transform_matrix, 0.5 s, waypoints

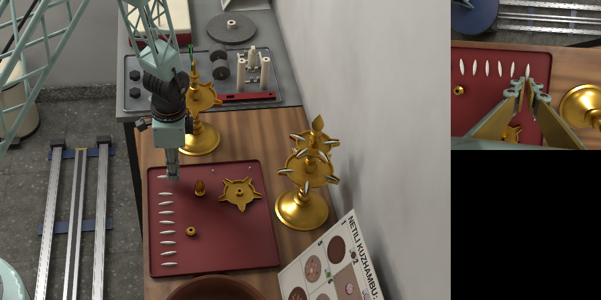R 486 -451 57, 0 0 -100, 100 -8 0, 6. Camera -563 -461 1283, 67 -9 -74, -11 -99 2
matrix: 0.077 0.997 0.003 0.486 0.997 -0.077 -0.003 -0.451 -0.002 0.003 -1.000 0.057; gripper: 0.006

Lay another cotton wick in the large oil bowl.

matrix: 0.631 0.776 0.005 0.506 0.776 -0.631 -0.001 -0.451 0.002 0.004 -1.000 0.115; gripper: 0.007
